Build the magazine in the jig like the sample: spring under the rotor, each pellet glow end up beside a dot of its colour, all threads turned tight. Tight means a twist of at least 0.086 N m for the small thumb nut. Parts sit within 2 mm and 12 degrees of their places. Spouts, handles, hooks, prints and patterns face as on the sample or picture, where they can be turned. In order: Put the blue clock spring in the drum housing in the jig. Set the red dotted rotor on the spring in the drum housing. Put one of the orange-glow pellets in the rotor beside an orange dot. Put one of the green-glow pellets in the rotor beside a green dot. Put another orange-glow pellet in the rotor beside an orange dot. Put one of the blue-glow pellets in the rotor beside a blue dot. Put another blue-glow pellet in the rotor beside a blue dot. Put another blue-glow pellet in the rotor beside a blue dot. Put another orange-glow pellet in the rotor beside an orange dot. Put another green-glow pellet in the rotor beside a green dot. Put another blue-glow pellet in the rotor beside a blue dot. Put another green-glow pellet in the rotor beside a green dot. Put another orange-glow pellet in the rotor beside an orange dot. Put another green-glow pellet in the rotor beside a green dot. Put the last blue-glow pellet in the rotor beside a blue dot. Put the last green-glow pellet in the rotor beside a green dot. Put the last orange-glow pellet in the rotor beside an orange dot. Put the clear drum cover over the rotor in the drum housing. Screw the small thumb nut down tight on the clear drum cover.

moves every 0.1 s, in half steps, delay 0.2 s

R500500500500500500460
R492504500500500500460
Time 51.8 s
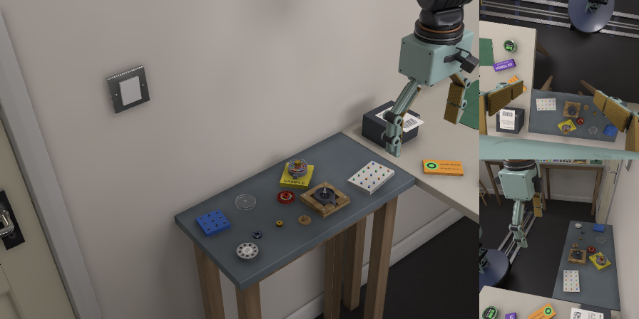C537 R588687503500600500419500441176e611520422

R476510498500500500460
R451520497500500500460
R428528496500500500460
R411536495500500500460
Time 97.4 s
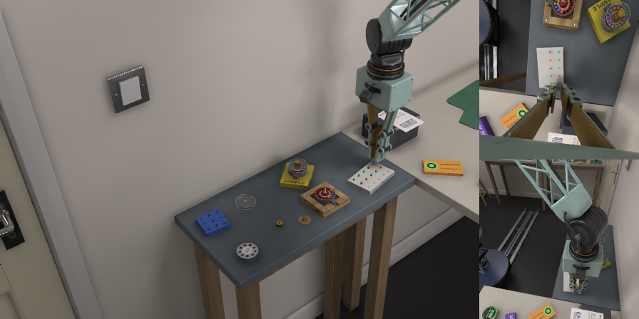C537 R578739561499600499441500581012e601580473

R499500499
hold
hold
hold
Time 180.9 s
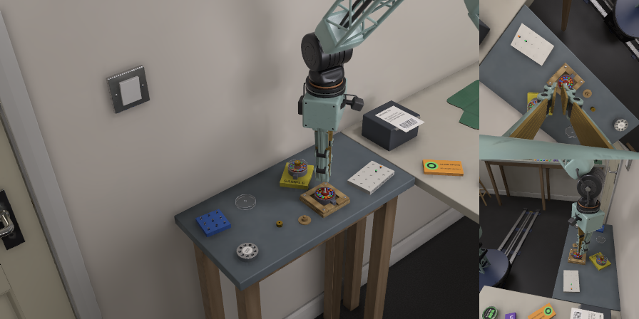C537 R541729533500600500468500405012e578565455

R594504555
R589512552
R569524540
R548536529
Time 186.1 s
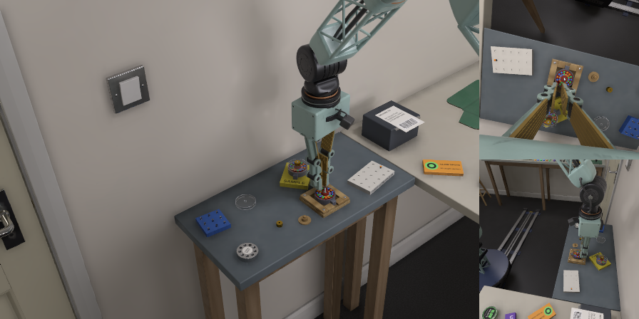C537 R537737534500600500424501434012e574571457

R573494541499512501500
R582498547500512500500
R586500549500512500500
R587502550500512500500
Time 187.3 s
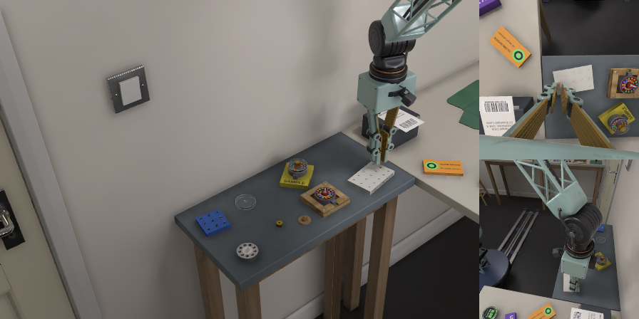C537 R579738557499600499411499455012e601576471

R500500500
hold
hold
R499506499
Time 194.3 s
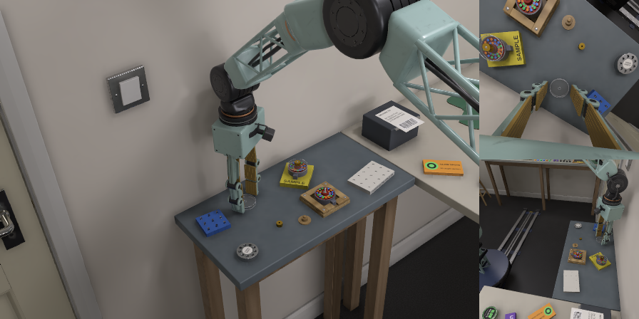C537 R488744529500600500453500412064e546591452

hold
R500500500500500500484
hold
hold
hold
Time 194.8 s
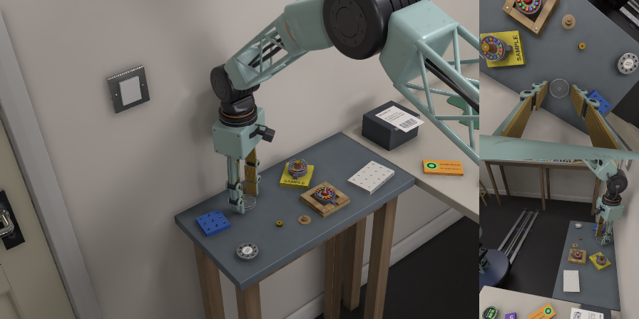C537 R488744529500600500453500412064e546591452

hold
hold
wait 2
R500484500500494500500
R503468500500488500500
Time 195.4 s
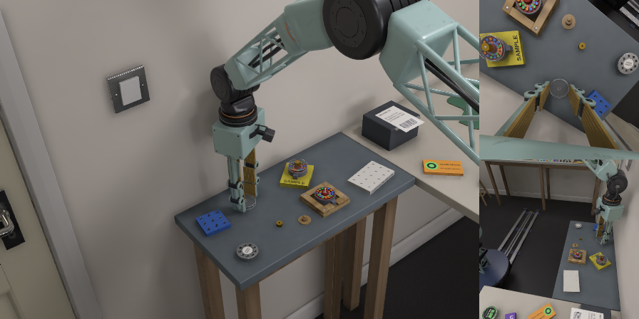C537 R488744529500600500453500412051e546591452

R508450500500480500500
R517444501500474500500
R535450497499472499500
R555464498499472499500
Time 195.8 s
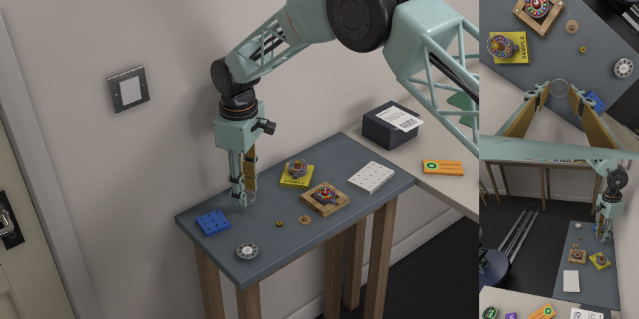C537 R488740529500600500459500409051e547587451

R575480499499472499500
R588490498497472500500
R598496497499472499500
R601500497499472499500
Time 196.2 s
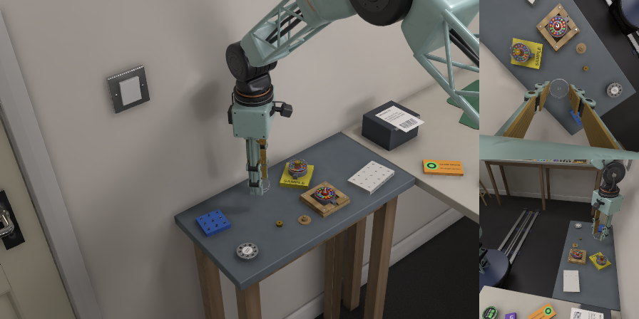C537 R500730529500600501482501402051e555576449

R601498497499472499500
R599500498497472497500
R591502498499472496500
R579506498499472496500
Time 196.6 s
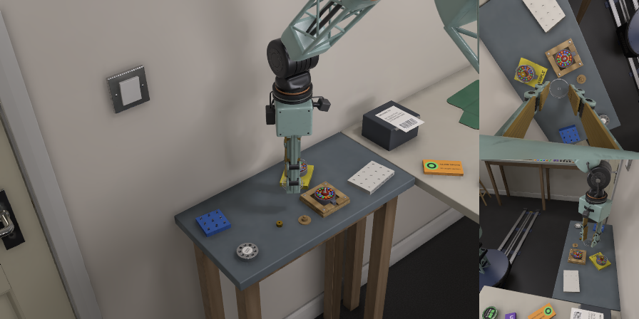C537 R518730528498600501501501400051e567566451

R552512498500478497500
R527514500500484497500
R507514499
R500512500
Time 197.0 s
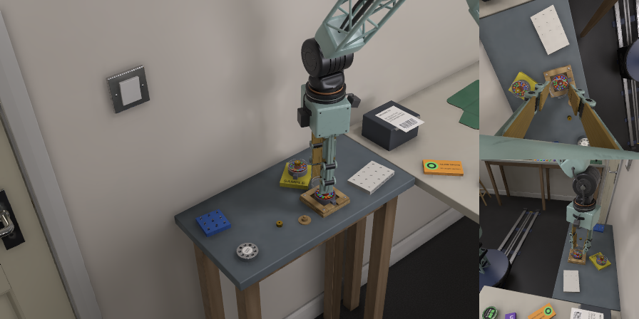C537 R538731527498600500523501403051e576562452

R499508501
R499506501500500500500
hold
hold
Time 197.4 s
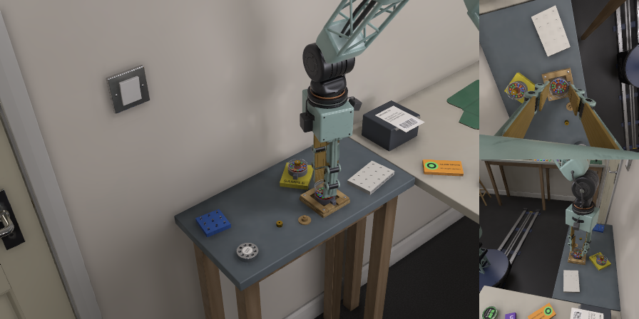C537 R539733527500600500526500404051e575564453

hold
R500502500
R500506500
R500508500
R500510500
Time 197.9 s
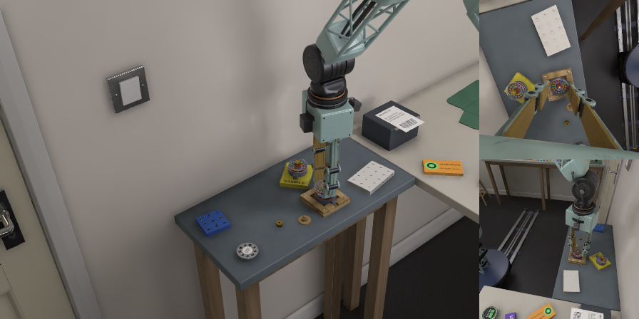C537 R539734527500600500526500404051e575564454

R500510500
R500510500
R501508499
R500508500
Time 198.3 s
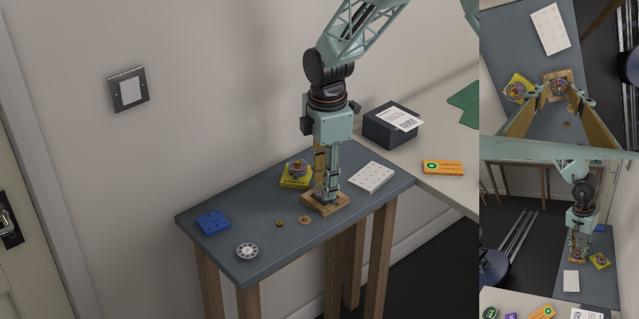C537 R539736527500600500526500404051e575565454

R500506500
hold
hold
R500500500500500500510
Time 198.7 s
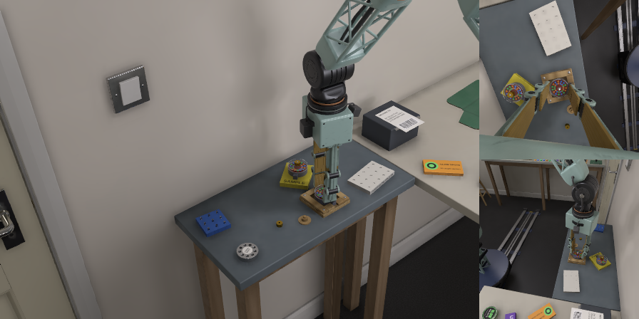C537 R539738527500600500526500404051e575566455

hold
hold
hold
hold
hold
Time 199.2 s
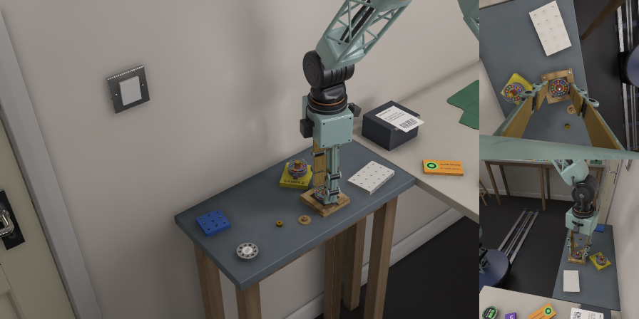C537 R539738527500600500526500404062e575566455

R499488499500490500500
R492476494500480500464
R473472479500470500500
R449480465500462500500
R428490452500458500500
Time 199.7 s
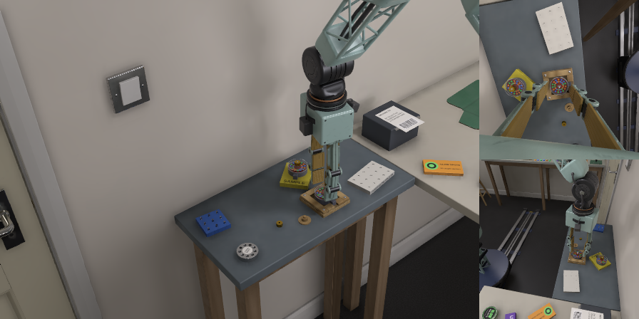C537 R538734526500600500536500407062e575565454

R417494443499458499500
R415502440499458499500
R419510444500458500500
R437522455499460501500
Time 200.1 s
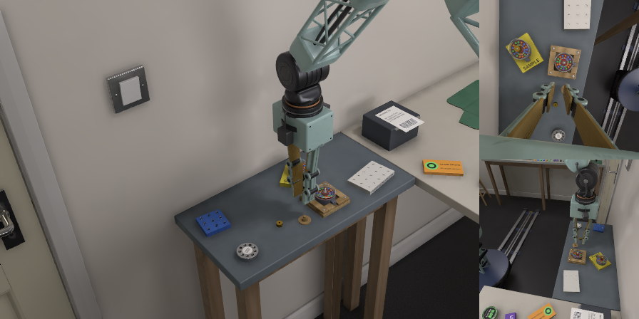C537 R522732515500600500563500422026e566562447

R456534470499460501500
R478540485499466501500
R492536494500476503500
R500522500
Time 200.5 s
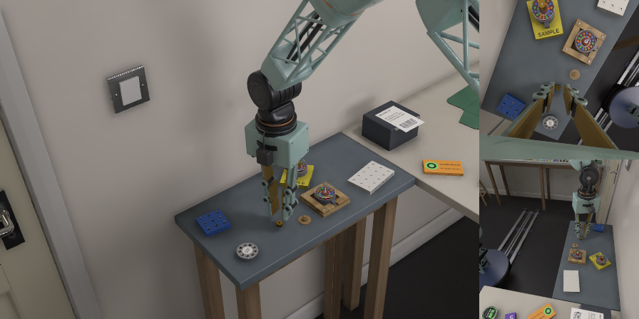C537 R509738507501600500584499445026e556565442

R503506500500498503500
R503500500499500501500
hold
R500500500
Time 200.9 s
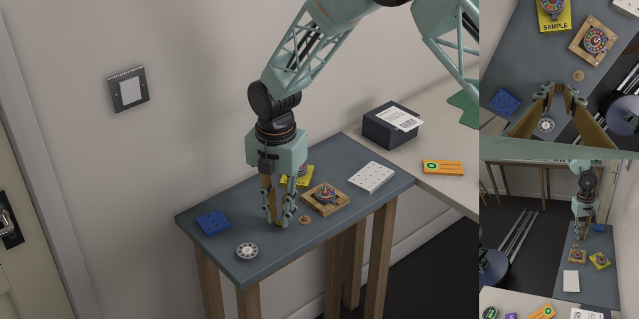C537 R509741507500600500588500452026e554568444

R499500499
R500508500
R500516500
R500514500
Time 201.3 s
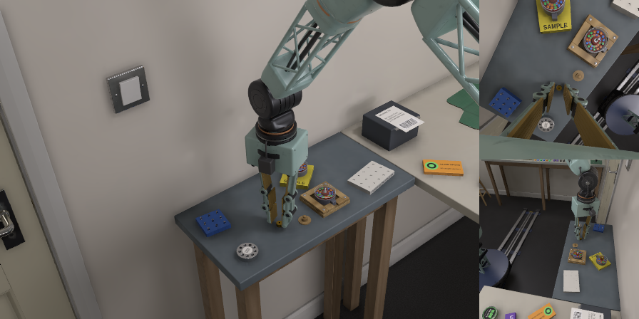C537 R509742507500600500588500452026e555568444

R500508500
R500504500
R500502500500500500482
hold
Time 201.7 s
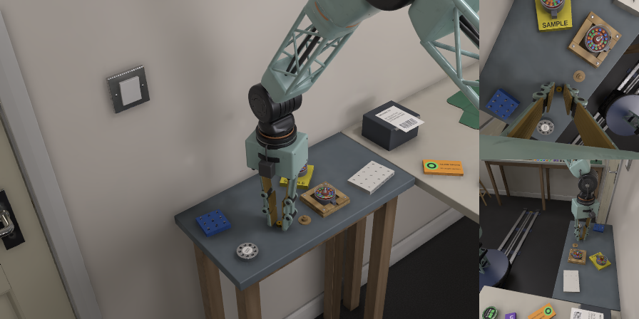C537 R509744507500600500588500452026e554570445

hold
hold
hold
hold
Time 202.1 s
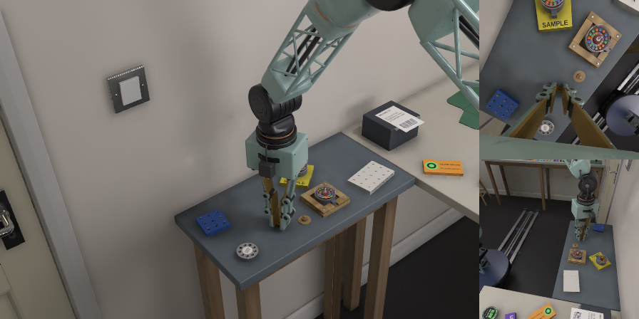C537 R509744507500600500588500452015e554570445

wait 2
R500486500500494500500
R500470500500486500500
R506450503500478500500
R511444509500472500500
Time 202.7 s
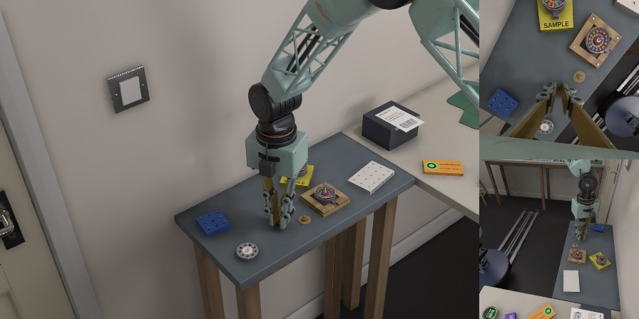C537 R509742507500600500589500454014e554569444

R525448518499468499500
R539462527499468499500
R555476539499468499500
R569486548500468500500
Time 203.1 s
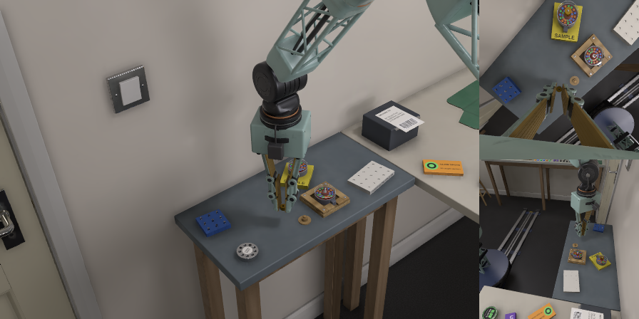C537 R512732508500600501596500472014e558562442

R577498554500468500500
R578502556500470500500
R572506551501470499500
R561510542501470499500
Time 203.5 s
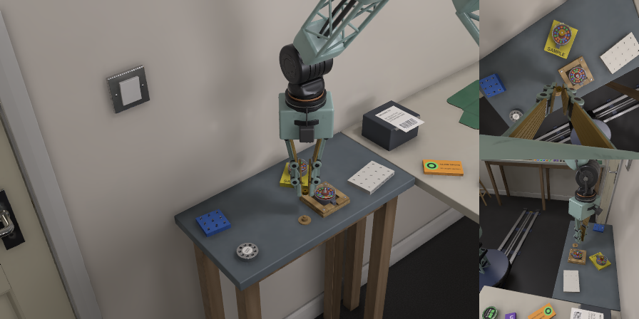C537 R528729519499600500600501499014e568560447

R537516526501474499500
R517518512501482499500
R503512503503492497500
hold
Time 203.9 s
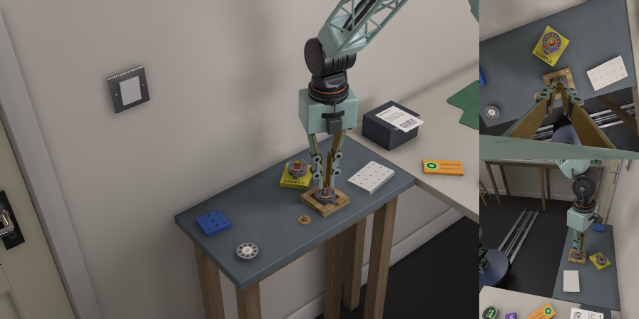C537 R539732527499600499598501519014e576563453

hold
R500500500500500500500
hold
R500502500
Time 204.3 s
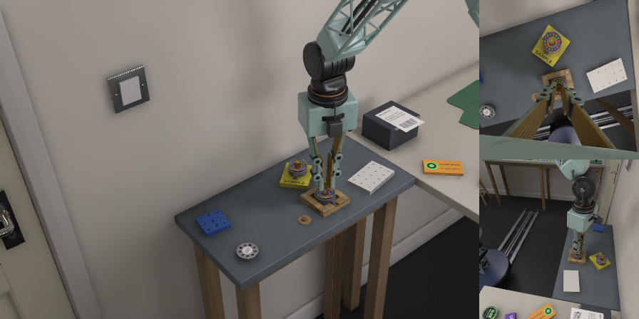C537 R539732527500600500598500521014e576563453

R500506500
R500508500
R500508500
R500508500
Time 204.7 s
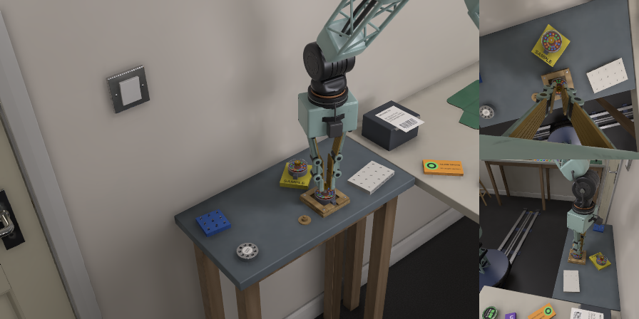C537 R539733527500600500598500521014e576564453

R500508500
R500506500
hold
R500500500
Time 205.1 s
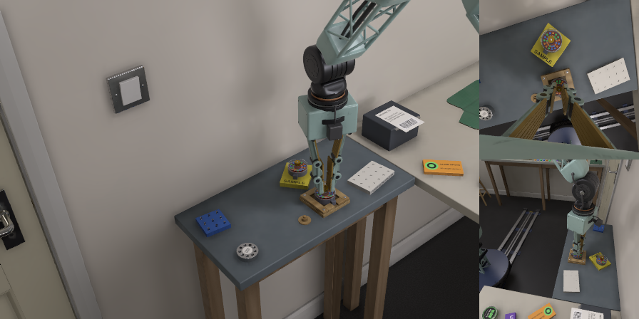C537 R539735527500600500598500521014e575565454

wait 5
R500500500500534500500
R500500500500568500500
R500500500500580500500
R500500500500580500500
